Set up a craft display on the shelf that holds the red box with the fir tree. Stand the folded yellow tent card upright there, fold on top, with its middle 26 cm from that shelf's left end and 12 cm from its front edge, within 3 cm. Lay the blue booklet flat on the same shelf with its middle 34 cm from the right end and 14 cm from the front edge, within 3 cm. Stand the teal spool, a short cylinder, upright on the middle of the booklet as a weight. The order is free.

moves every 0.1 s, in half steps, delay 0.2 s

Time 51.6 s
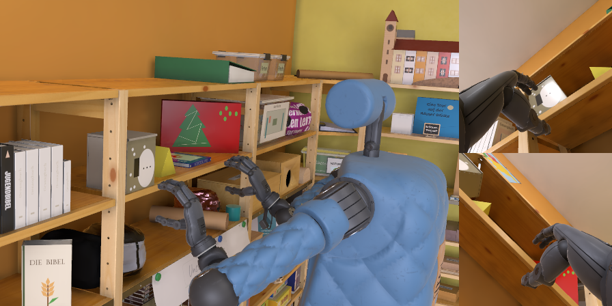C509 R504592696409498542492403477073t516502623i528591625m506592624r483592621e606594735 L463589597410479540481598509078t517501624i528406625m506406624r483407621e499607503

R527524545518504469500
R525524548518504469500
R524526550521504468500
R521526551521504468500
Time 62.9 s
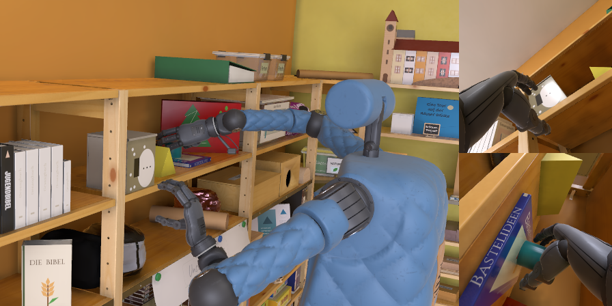C509 R457572706440545566425500433085t517496624i528597625m506597625r483597621e574548723 L463589596410479539481598509078t517501624i528406625m506406624r483407621e499607503

R545484447e510480498
R551486439
R555488431
R557490428
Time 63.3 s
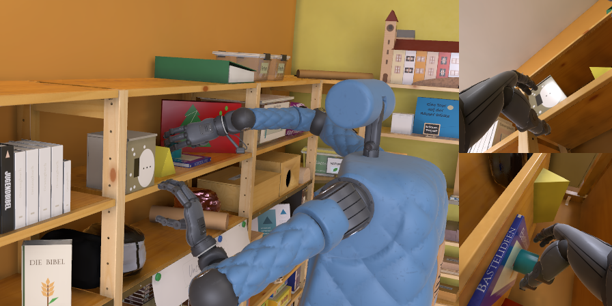C509 R466569696440545566425500433085t517496624i528597625m506598625r483597621e577545723 L463589596410479539481598509078t517501624i528406625m506406624r483407621e499607503

R558488426
R557490428e495474484
R556492430e492472480
R548492441e492474480
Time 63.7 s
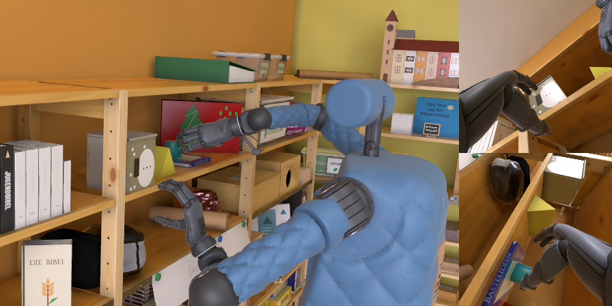C509 R478567680440545566426500433085t517496624i528597625m506598625r483597621e576541721 L463589596410479539481598509078t517501624i528406625m506406624r483407621e499607503

R535492457e492482485
R522496475
hold
R504496500
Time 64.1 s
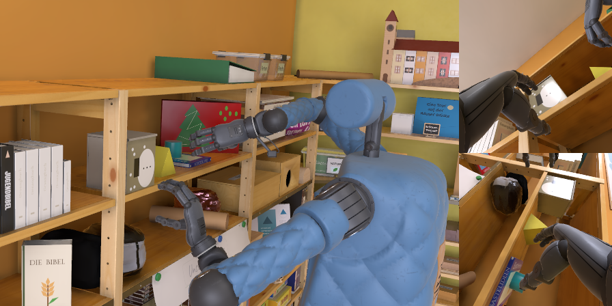C509 R486566669440545567425500433085t517496624i528597625m506598625r483597621e575536718 L463589596410479539481598509078t517501624i528406625m506406624r483407621e499607503

hold
hold
hold
hold
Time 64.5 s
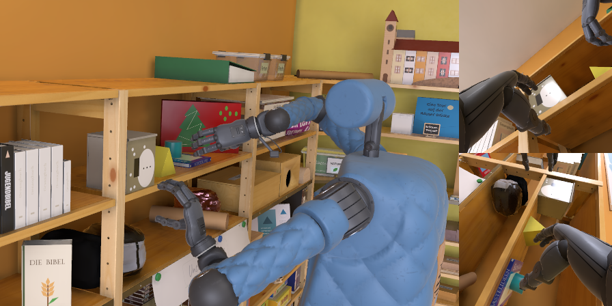C509 R487566668441545567425500433085t517496624i528597625m506598625r483597621e575536718 L463589596410479539481598509078t517501624i528406625m506406624r483407621e499607503

hold
hold
hold
hold
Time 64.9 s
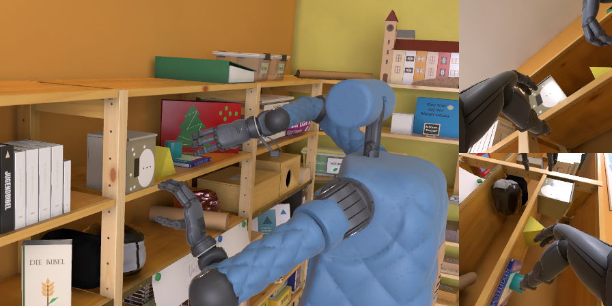C509 R487566668440545567425500433085t517496624i528597625m506598625r483597621e575536718 L463589596410479539481598509078t517501624i528406625m506406624r483407621e499607503

hold
hold
hold
hold
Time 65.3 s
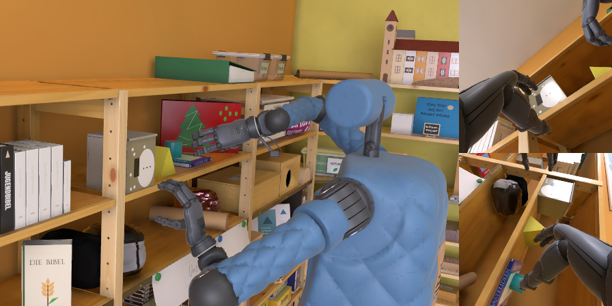C509 R487566668441545567425500433085t517496624i528597625m506598625r483597621e575536718 L463589596410479539481598509078t517501624i528406625m506406624r483407621e499607503

done
